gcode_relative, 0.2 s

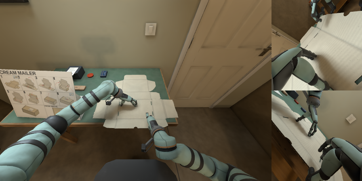R 357 -74 35, 31 4 -95, 94 16 31, 31, tips 12 9 92, 13 69 92, 5 37 62. L 493 51 12, 1 -3 -100, 0 100 -3, 81, tips 12 11 103, 18 -89 104, 3 -92 105. Base. Head 0 40. Camera 145 -1 554, 67 0 -74, 0 -100 0

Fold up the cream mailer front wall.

T1 G91 G1 X8.9 Y0.1 Z14.0 A0.0 B0.0 C0.0 S27.3
T2 G91 G1 X0.0 Y0.0 Z0.0 A0.0 B0.0 C0.0 S74.4
T2 M100 (thumb) 1.2 -1.1 -0.1
